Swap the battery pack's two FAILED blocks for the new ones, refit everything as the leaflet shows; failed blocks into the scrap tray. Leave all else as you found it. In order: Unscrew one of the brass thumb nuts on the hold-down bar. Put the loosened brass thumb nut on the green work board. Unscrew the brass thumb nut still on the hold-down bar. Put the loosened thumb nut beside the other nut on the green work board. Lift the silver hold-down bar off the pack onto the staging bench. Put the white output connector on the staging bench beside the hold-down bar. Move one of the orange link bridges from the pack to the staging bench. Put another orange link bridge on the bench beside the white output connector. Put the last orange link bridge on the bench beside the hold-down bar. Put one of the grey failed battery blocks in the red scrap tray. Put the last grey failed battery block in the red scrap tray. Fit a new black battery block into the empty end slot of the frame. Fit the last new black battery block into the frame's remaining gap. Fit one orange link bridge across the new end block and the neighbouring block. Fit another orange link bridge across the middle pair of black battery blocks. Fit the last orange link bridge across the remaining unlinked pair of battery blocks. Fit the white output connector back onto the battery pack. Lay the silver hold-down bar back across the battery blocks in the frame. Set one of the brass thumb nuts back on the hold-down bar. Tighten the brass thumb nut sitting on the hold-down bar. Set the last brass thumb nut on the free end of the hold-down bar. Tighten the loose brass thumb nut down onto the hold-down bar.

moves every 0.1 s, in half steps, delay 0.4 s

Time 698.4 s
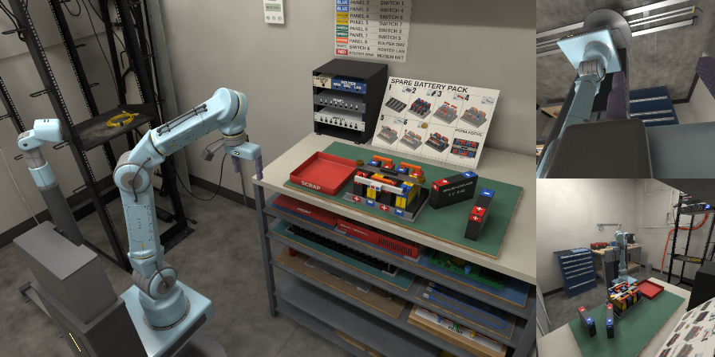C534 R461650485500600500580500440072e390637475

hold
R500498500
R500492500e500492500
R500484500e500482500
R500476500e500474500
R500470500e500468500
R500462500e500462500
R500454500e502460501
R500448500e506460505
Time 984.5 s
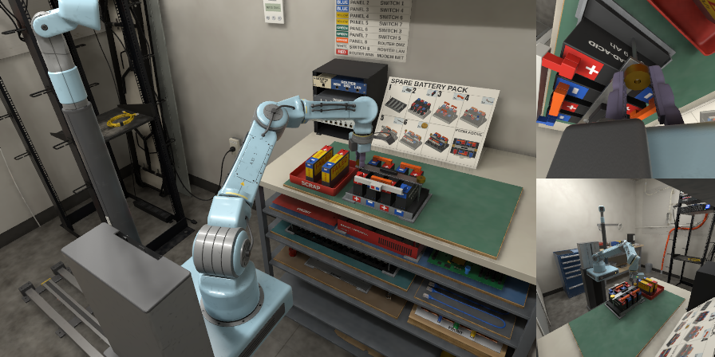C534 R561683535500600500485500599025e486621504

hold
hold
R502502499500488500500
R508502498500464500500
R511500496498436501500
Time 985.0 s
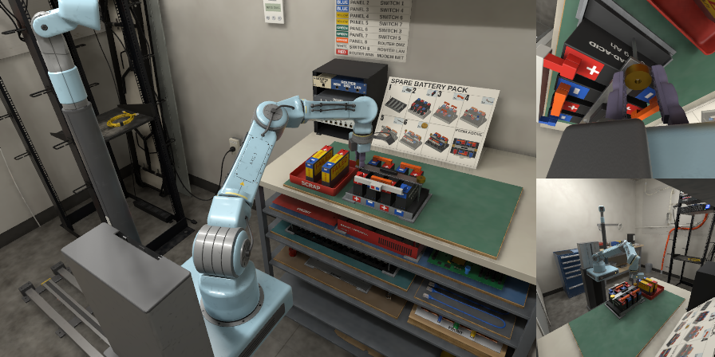C534 R561682535500600500485500599032e485621504

R515500500498406501500
R513500509501388502500
R512500513501384502500
R509500514500382500500
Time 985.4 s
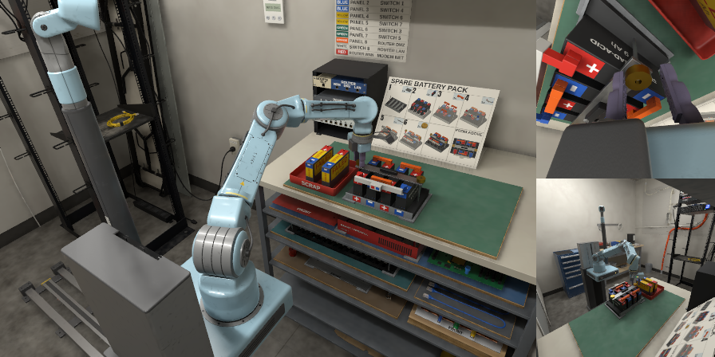C534 R561683534500600500473500596036e486620504

R503500516500382500500
R501500516500380500500
R499498517500382500500
R494500514501384502500
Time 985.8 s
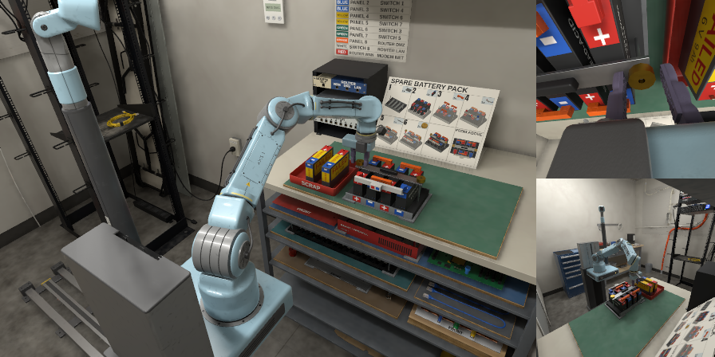C534 R564683536500600500413500549036e493616499

R490500514499382502500
R489500512498382501500
R486500509500382500500
R482500503500382500500
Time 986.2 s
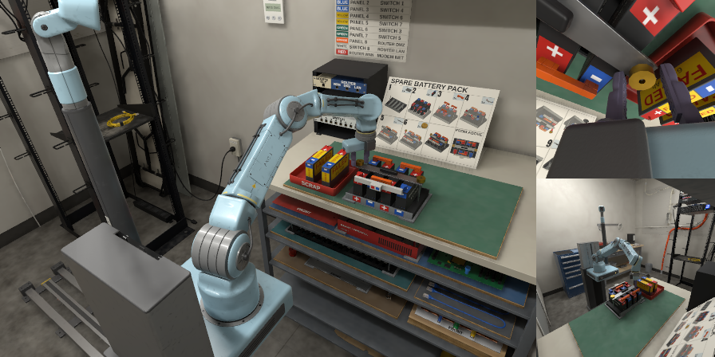C534 R564683539500600500407500463036e499613494

R484500501500382500500
R484500496500384500500
R486500494500382500500
R486498490500384500500
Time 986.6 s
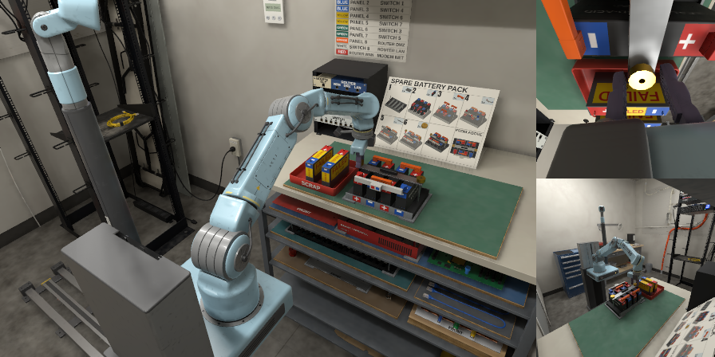C534 R562683542500600500470500405036e502610491

R488500487498388501500
R491500486498386501500
R495500485501386502500
R499500484501388502500
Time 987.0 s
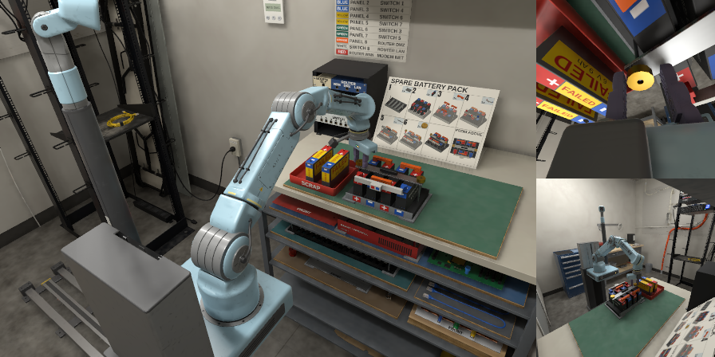C534 R558683541500600500556500417036e504606486

R504500484500390500500
R506500486500390500500
R509500487500388500500
R510500486500392500500
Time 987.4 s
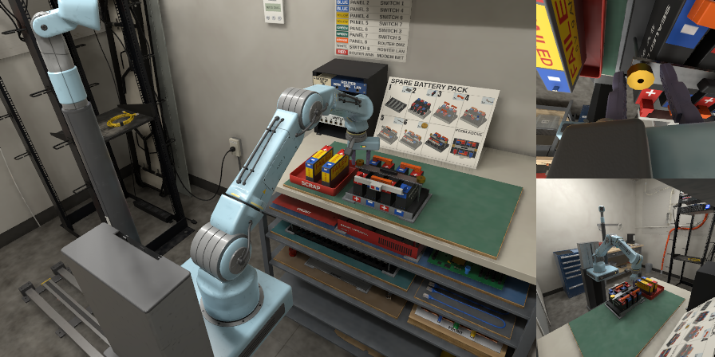C534 R556683538500600500599500488036e508602480

R512502490501396502500
R513500494501396502500
R513500496500406500500
R510500499500422500500
